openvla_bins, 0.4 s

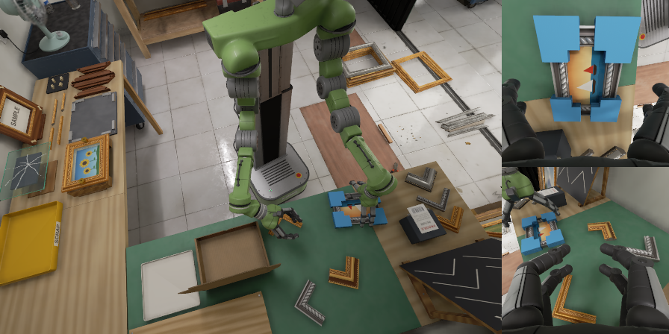R 172 239 966, 84 44 30, -31 86 -41, 44, tips 18 -30 147, 18 30 147, -18 30 146, -18 -30 147. L 484 165 1091, 8 45 89, -5 -89 45, 126, tips 18 98 129, 18 -97 132, -18 -98 132, -18 97 132. Base. Camera 1162, -8 -45 -89

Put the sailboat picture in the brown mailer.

128 128 128 128 128 128 88 128 128 128 128 128 128 128 128 128 128 128 128 135 142 158 129 127 126 255 128 127 129 128 129 129 128 130 129 128 126 129 128 128 128
